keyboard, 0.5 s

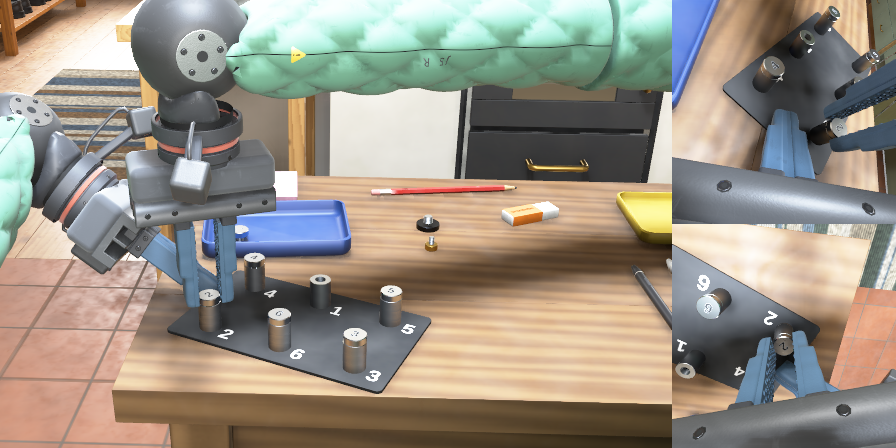R -103 365 634, 1 100 0, -95 1 -31, 18. L -113 388 679, 80 59 -15, 2 -28 -96, 0. Camera 1227, 1 43 90, 100 -1 0

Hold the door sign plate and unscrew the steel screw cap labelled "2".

R> k1 q60 x18
